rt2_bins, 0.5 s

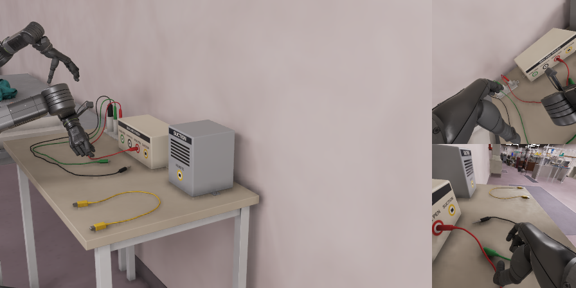R 504 -165 37, 46 -18 -87, -37 -93 0, 30, tips 16 16 107, 16 78 108, 6 43 74, -10 40 66, -21 39 60. L 472 75 308, 0 0 -100, -100 0 0, 96, tips 15 12 123, 21 -106 124, 4 -106 125, -13 -107 122, -28 -104 102. Base. Camera -139 -2013 702, 53 79 -31, 83 -55 2

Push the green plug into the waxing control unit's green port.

0 139 123 115 128 128 128 203 128 136 127 128 122 127 128 128 127 128 128 128 128 128 128 128 128 128 128 128 128 0 128 128 128 128 128 128 128 128 128 128 128 128 128 128 128 128 128 128
